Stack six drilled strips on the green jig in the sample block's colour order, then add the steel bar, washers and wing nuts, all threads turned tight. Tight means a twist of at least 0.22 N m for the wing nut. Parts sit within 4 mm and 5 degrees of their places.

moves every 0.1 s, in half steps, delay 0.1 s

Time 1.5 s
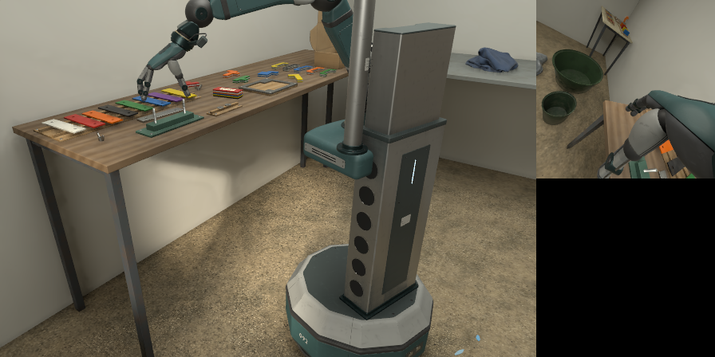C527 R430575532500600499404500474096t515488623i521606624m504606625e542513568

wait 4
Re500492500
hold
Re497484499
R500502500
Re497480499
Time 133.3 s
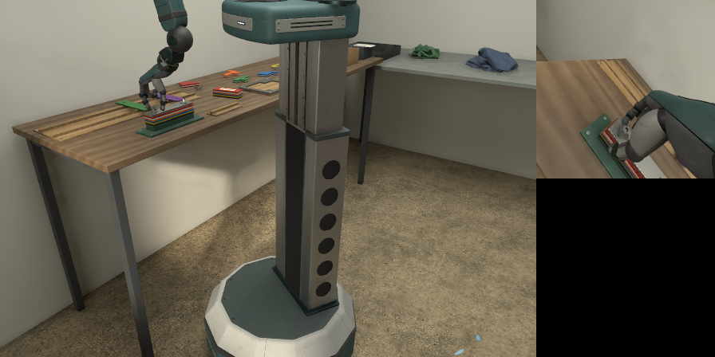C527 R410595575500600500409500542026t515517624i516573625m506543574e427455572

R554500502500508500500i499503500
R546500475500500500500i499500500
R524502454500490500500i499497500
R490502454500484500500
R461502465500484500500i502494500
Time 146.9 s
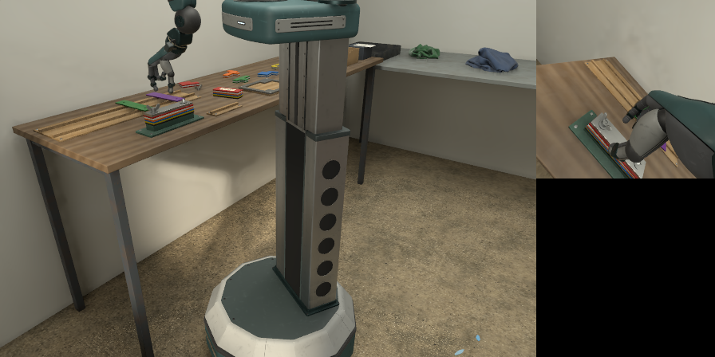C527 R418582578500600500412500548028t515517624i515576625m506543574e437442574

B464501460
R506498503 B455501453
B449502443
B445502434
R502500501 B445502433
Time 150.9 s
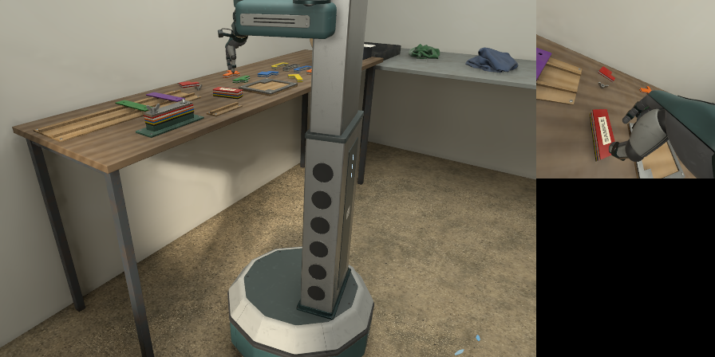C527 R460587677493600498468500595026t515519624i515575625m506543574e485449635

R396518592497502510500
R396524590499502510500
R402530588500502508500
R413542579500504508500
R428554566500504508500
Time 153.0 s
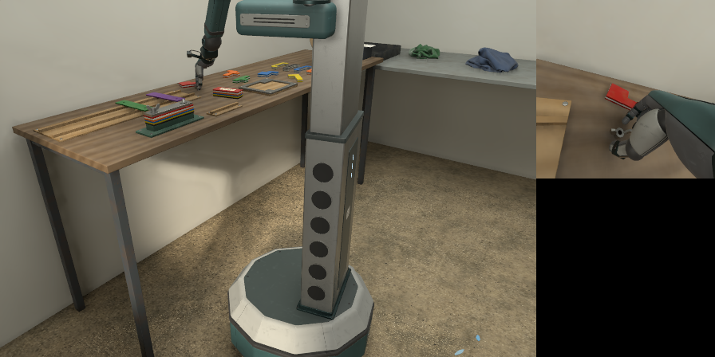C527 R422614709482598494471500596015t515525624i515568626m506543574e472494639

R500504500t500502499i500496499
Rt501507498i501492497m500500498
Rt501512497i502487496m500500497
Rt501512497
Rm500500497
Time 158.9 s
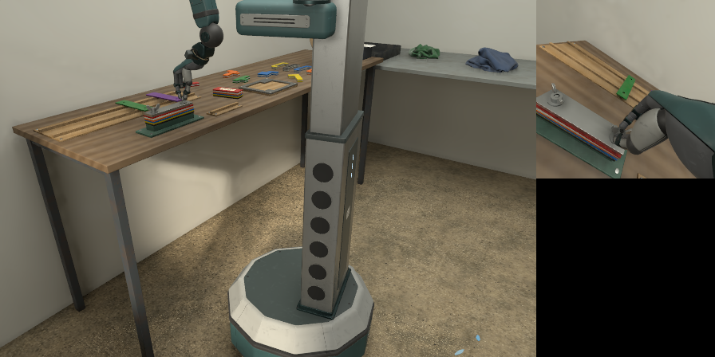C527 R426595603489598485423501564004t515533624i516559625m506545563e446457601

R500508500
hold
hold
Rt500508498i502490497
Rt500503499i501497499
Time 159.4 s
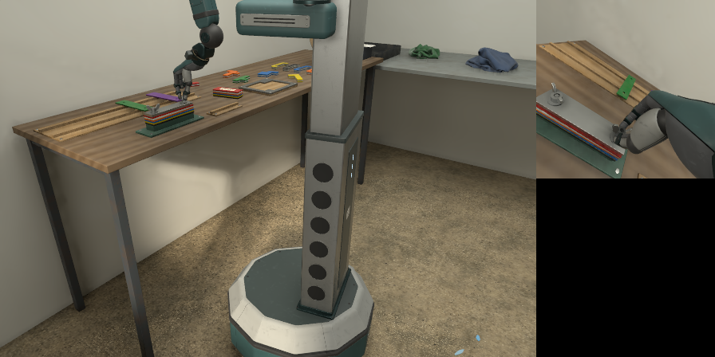C527 R426596603489598485423501564003t515534624i516559625m506545563e445457601

Rt500499500i500501500
Rt500497500i499503500
Rt500495500i499504500
Rt500483500i499517499m500499505
Ri500515500m500499504
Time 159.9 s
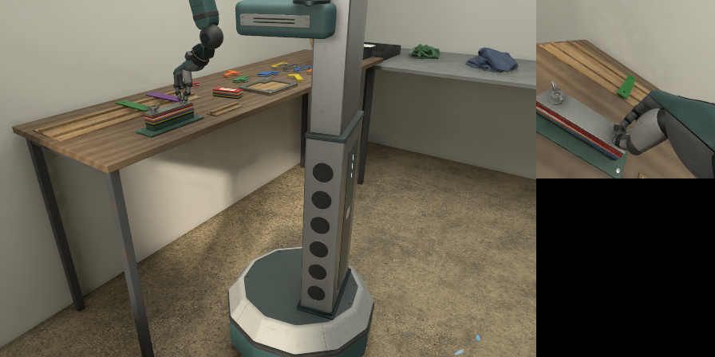C527 R426597603489598485423501564008t515531624i515562626m506545563e445458601

Rt500489500i500510500m500499508
Rt500497500m500499507
Rm500500506
Rm500500504
R500498500
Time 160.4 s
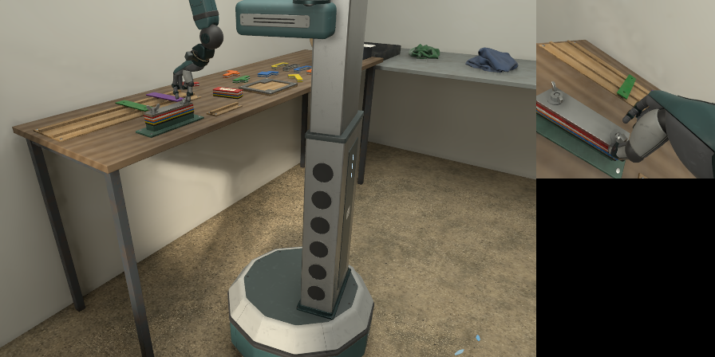C527 R426596603489598485423501564028t515517624i515576626m506543573e445458601

R500496498
R504494496
R506492494
R508490493
R510492493500498500500
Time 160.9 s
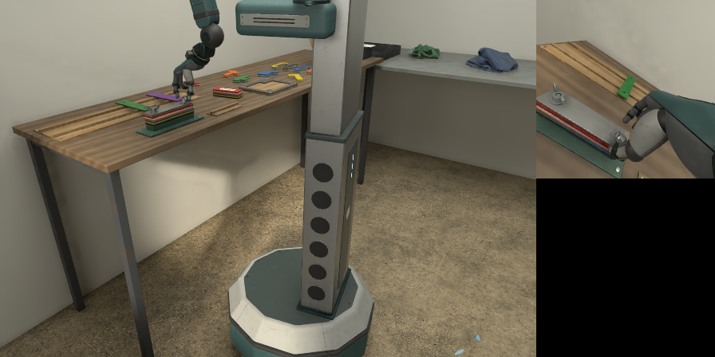C527 R427595602489598485423501563027t515517624i515576626m506543574e446456600

R518496501502498498500
R528498508504500498500
R542500499504498498500
R549502483504494496500
R530502462506484496500
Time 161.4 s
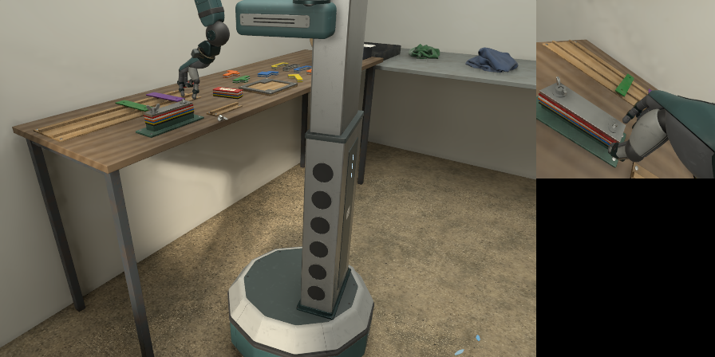C527 R435594602491599488422500562027t515517624i515576626m506543574e446457602

R503500452506476496500
R470500464506476496500
R451500485504482496500
R451500517504492498500
R467500540504500498500
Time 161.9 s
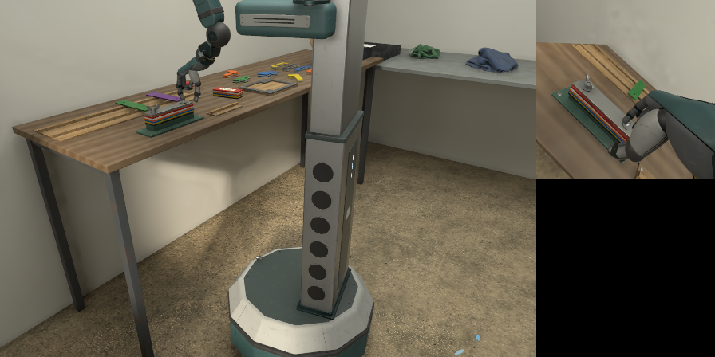C527 R432594594495600492413500549027t515517624i515576626m506543574e443456596

R501500548504506498500
R532500540506506496500
R549500513506502496500
R551500483506494496500
R529500460506484496500
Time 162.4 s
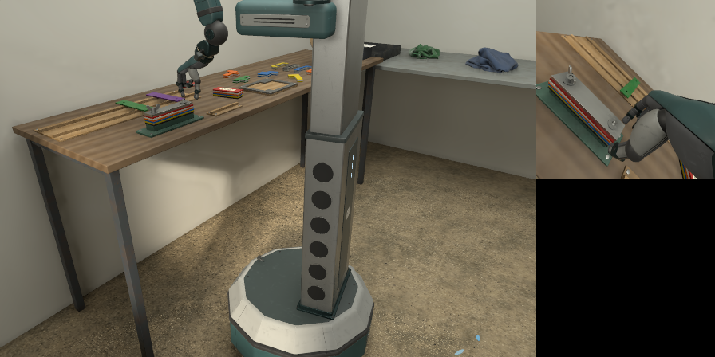C527 R435594602498600496413500550027t515517624i515576626m506543574e446456601

R499502452506476496500
R468502466504480498500
R449500489502488498500
R453500519500498500500
R471500542500508500500
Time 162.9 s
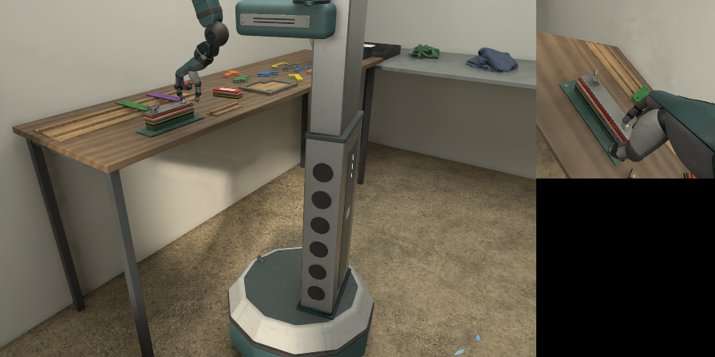C527 R431595596500600500407500536027t515517624i515576626m506543574e444455595

R505500548500514500500
R534500538500516500500
R550500507
R550500477500500500500
R525500457500490500500
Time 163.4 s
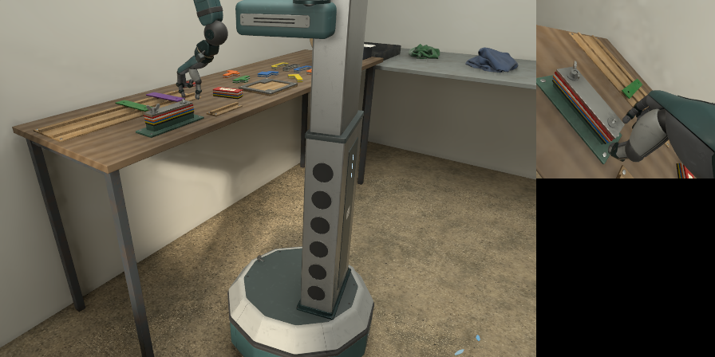C527 R436595603500600500411500545027t515517624i515576626m506543574e446456601

R495502452500484500500
R464502468500486500500
R446502493500492500500
R454500523500502500500
R477500545500510500500
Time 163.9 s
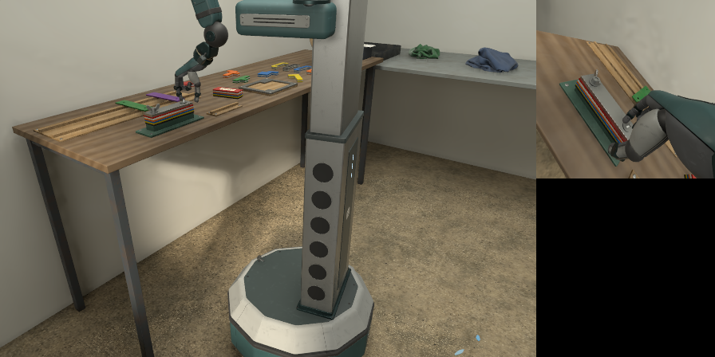C527 R430595596500600500407500536027t515517624i515576626m506543574e444456596

R509500545500514500500
R536500532500514500500
R541500513
R530500498
R516500495
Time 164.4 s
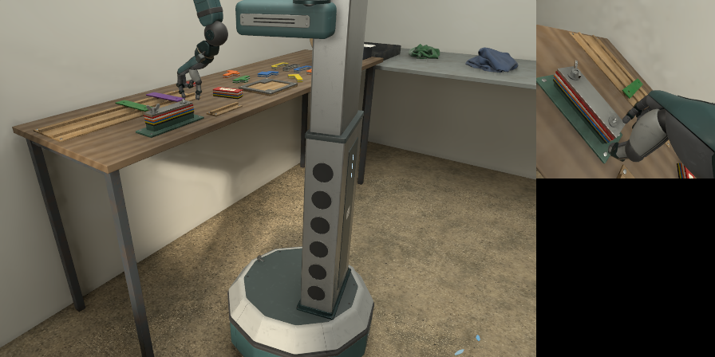C527 R434595604500600500411500545027t515517624i515576626m506543574e446456602

hold
hold
hold
R509500487500498500500
R518500471500494500500
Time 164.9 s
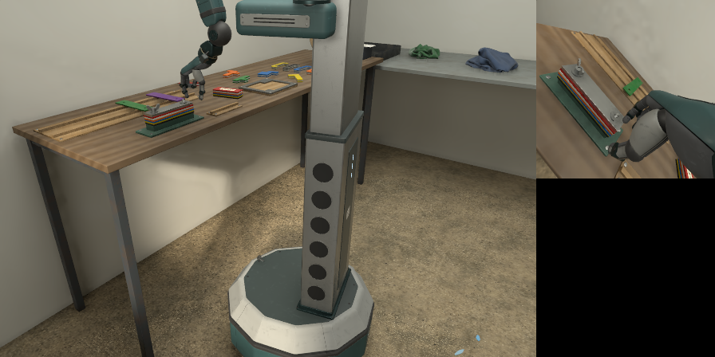C527 R437595602500600500410500544027t515517624i515576626m506543574e446457602

R508502462500490500500
R490500463500488500500
R472500472500488500500
R461500486500492500500
R458500503
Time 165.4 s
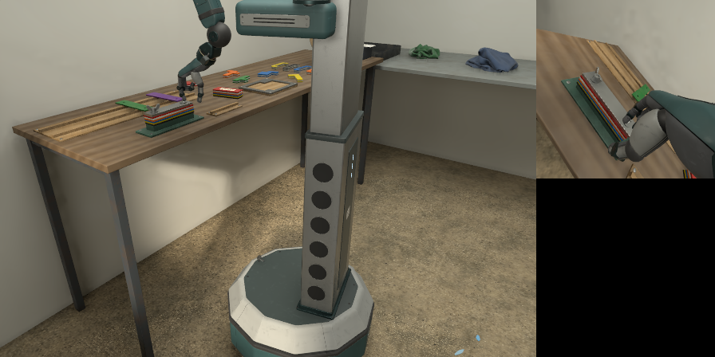C527 R433595595500600500407500536027t515517624i515576626m506543574e443457595

R463500520500502500500
R478500533500506500500
R494500540500510500500
R512498537500512500500
R528498528500512500500
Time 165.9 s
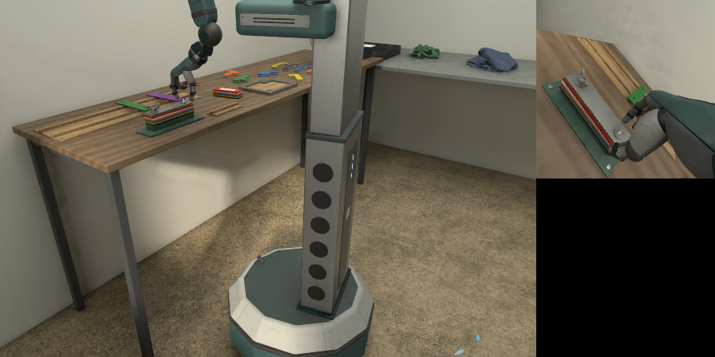C527 R429595602500600500409500542027t515517624i515576626m506543574e445455599

R539500510500508500500
R542500495
R535500482
R521500479500498500500
R509500487
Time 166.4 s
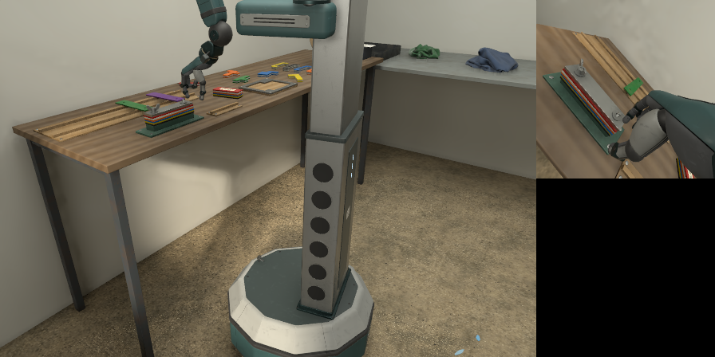C527 R438595601500600500410500544027t515517624i515576626m506543574e446457601

R502500494500498500500
hold
hold
R500496500
R500490500
R500480500
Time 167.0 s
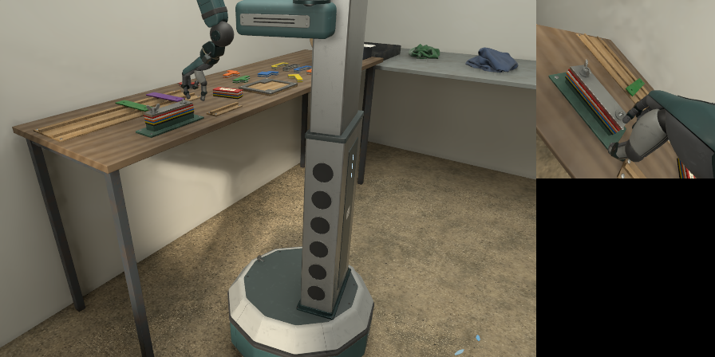C527 R438595600500600500410500544027t515517624i515576626m506543574e446456601

R500474502
R495480514500504500500
R493494524500506500500
R493500520
R498504508
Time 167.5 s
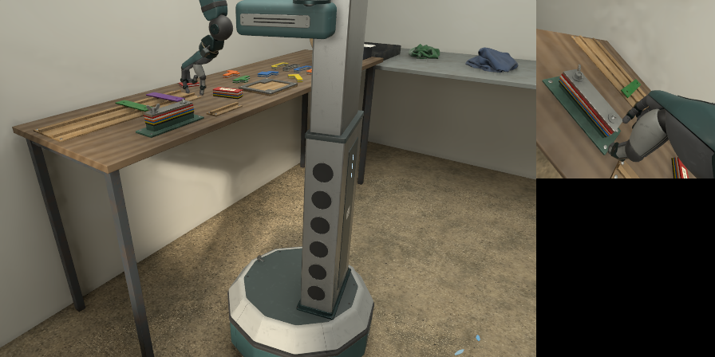C527 R437591603500600500411500546027t515517624i515576626m506543574e449452602

R500516502
R500530500
R500524500
R500510500
hold
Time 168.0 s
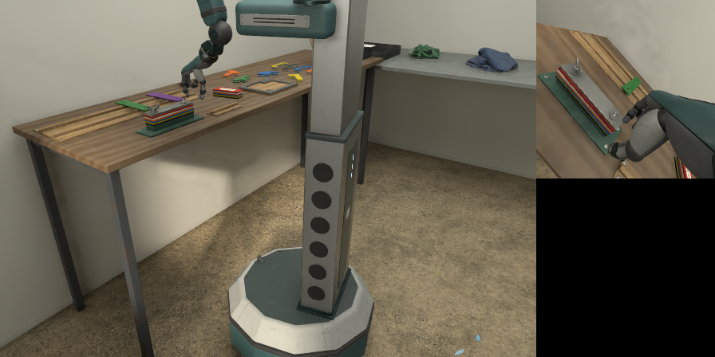C527 R437595604500600500411500546027t515517624i515576626m506543574e447457603

hold
R502500498
R502500494
R503500488500498500500
R503500484500496500500
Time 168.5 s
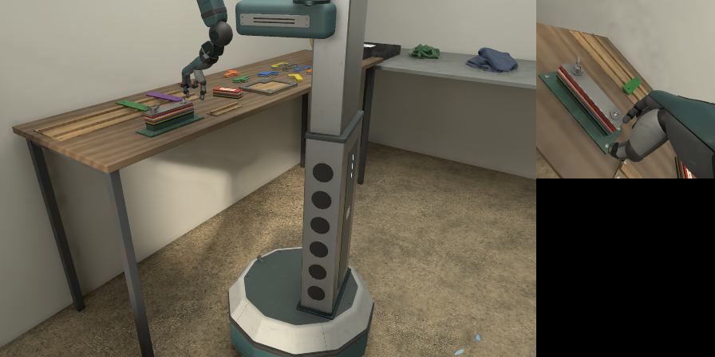C527 R437595603500600500411500546027t515517624i515576626m506543574e446457602

R503500482500494500500
R503500480500494500500
R501500480500494500500
R499500484500496500500
R497500492
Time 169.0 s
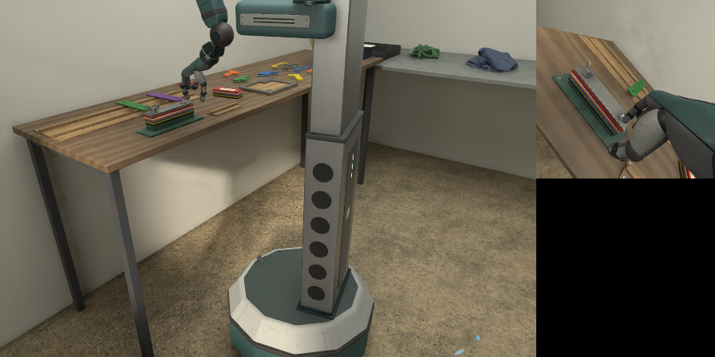C527 R438595598500600500409500541027t515517624i515576626m506543574e444458599

R498500498500498500500
hold
hold
R487498487500496500500
R477498479500492500500
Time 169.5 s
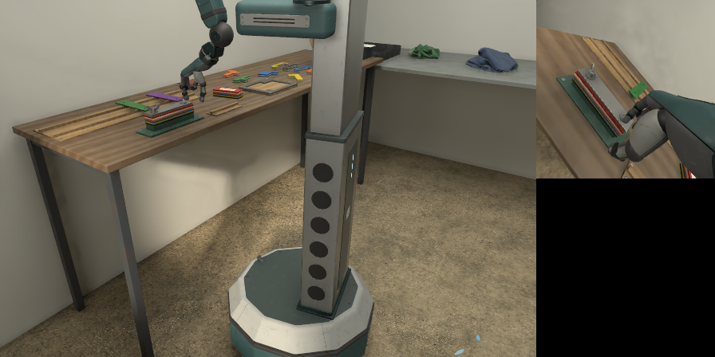C527 R437595597500600500408500540027t515517624i515576626m506543574e444458599

R481500483500492500500
hold
hold
hold
R500484500
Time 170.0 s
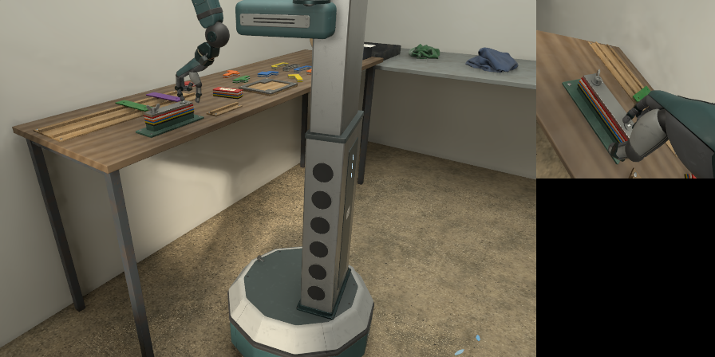C527 R434595594500600500407500536027t515517624i515576626m506543574e443457595

R500468500
R502462500
R502468500
R500482500498502500500
hold
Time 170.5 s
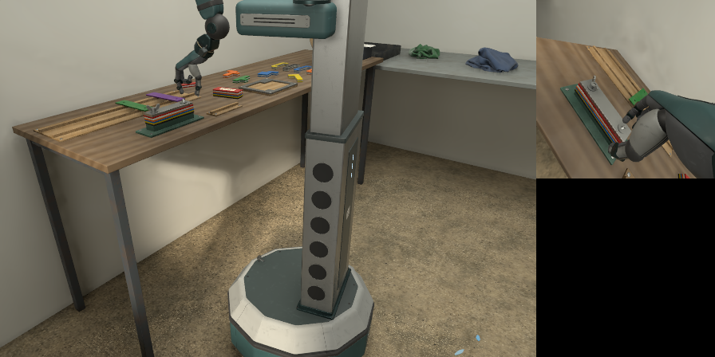C527 R434588594500600500407500536027t515517624i515576626m506543574e447449594

R500500500500500500500
hold
hold
B493500500
B481500500
B467500500
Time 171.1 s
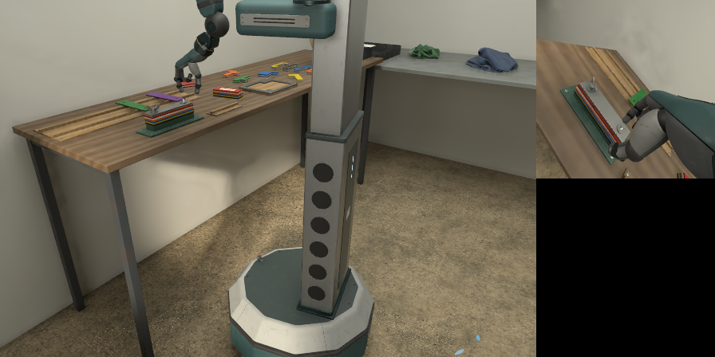C527 R435588594500600500407500537027t515517624i515576626m506543574e450449592

B456500500
B446500500
B439500500
B435500499
B435500499
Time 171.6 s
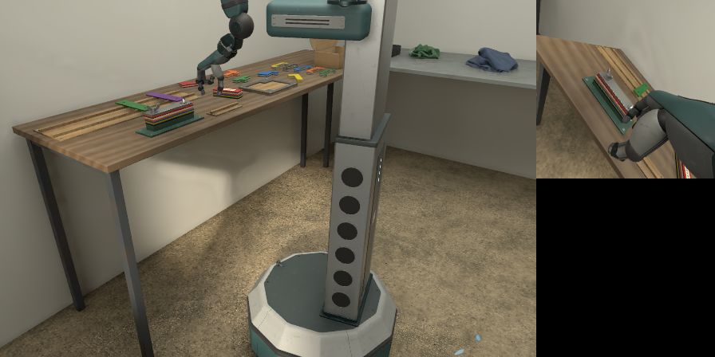C527 R460588584500600500407500537027t515517624i515576626m506543574e476449582

B438500500
B443500500
B451500500
B461500500
B474500500
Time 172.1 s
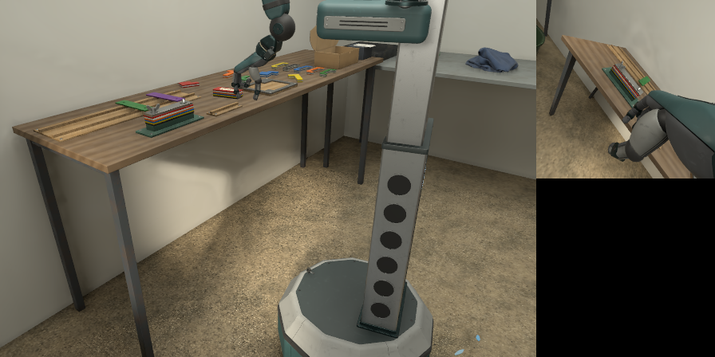C527 R488588573500600500407500537027t515517624i515576626m506543574e502449571

B488500500
hold
hold
hold
hold
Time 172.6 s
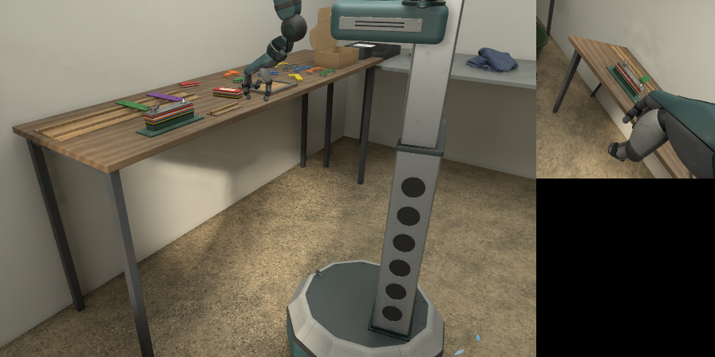C527 R492588571500600500407500537027t515517624i515576626m506543574e505449570

hold
hold
R513512519500506500500
R530526538500516500500
R550542565500526500500
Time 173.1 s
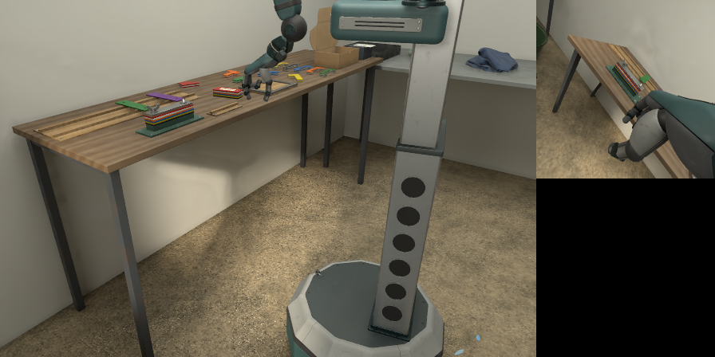C527 R493589572500600500408500538027t515517624i515576626m506543574e505450572

R567556586500536500500
R585566587500542500500
R598568574500544502500
R610564537498542502500
R621558495498538504500
